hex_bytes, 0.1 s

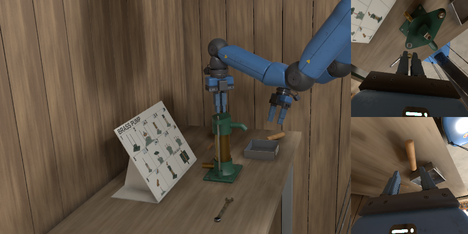R 435 614 1994, -31 92 -21, 56 0 -83, 51. L 140 429 1577, 0 100 0, 97 0 23, 12. Base. Camera 1497, -2 27 96, 100 6 0

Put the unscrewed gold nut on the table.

80080080080080080073C7588668BB80D803985E6A800800800
